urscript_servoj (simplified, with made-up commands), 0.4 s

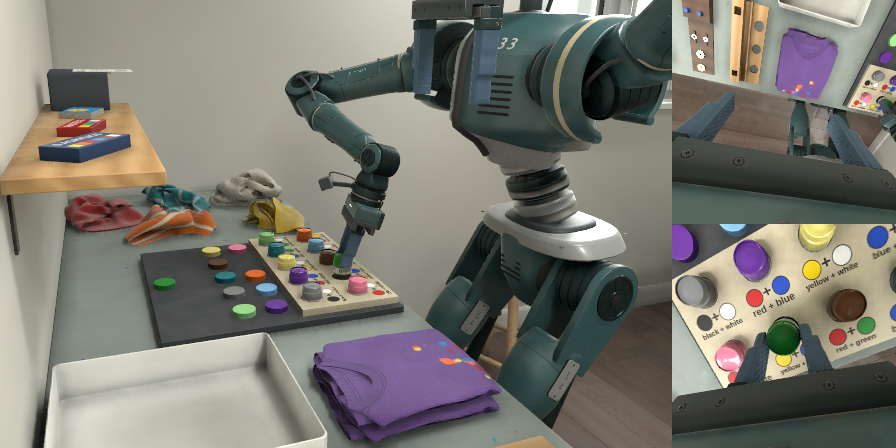R joints 76 40 -119 135 -143 81 -60, 300 -149 790, 30 -7 -95, -21 -98 0, 37. L joints -14 128 34 109 130 -91 36, 367 303 1161, 0 0 -100, 0 -100 0, 110. Torso joints 386. Base. Camera 739 903 1213, -35 -89 -30, -93 36 2
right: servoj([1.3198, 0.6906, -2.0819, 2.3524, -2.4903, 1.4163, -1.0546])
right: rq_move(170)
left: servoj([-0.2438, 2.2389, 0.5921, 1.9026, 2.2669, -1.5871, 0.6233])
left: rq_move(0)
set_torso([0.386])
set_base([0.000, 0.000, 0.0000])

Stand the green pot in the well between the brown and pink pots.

right: servoj([1.2924, 0.6836, -2.0976, 2.3191, -2.5245, 1.3952, -1.0536])
right: rq_move(184)
set_base([0.000, 0.000, -0.0001])
